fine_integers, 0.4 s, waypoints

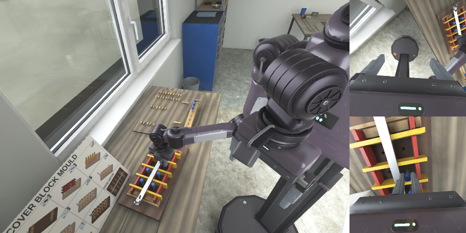R 398 -433 86, 0 0 -100, -49 87 0, 14. L 376 -24 520, 0 0 -100, 0 -100 0, 110. Base. Camera 602 56 854, -38 -64 -66, -84 55 -5
39764,-43320,8636,7942,-30387,-24,1427,37561,-2412,52016,-31396,-1,29,11000,0,0,0

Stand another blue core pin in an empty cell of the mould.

39811,-43385,8371,7944,-30382,-35,2927,37568,-2402,52013,-31403,0,42,11000,-1,-1,1
